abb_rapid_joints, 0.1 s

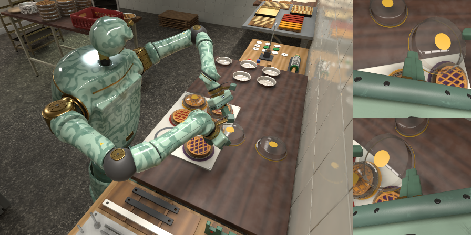R joints 103 19 -90 88 -123 61 10, 618 46 124, 43 49 -75, 75 -66 0, 0. L joints 128 49 -120 117 -130 55 45, 585 183 124, 61 -22 -76, -35 -94 -1, 0. Torso joints 246. Base. Camera 707 -590 790, -33 67 -66, 89 45 0
T_ROB_R: MoveAbsJ [102.9,18.9,-90.0,88.2,-122.6,61.4,9.8], vmax, fine, tool0;
T_ROB_R: g_MoveTo 0.0;
T_ROB_L: MoveAbsJ [127.9,49.1,-120.3,116.9,-129.6,55.2,44.8], vmax, fine, tool0;
T_ROB_L: g_MoveTo 0.0;
Set_torso [246.0];
Set_base [0.0,0.0,0.0];

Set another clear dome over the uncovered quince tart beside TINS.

T_ROB_R: MoveAbsJ [102.2,14.1,-90.3,88.1,-124.3,61.3,12.1], vmax, fine, tool0;
T_ROB_L: MoveAbsJ [129.6,57.2,-122.2,123.0,-132.1,57.2,43.9], vmax, fine, tool0;
T_ROB_L: g_MoveTo 0.1;
Set_base [0.1,-0.2,0.0];
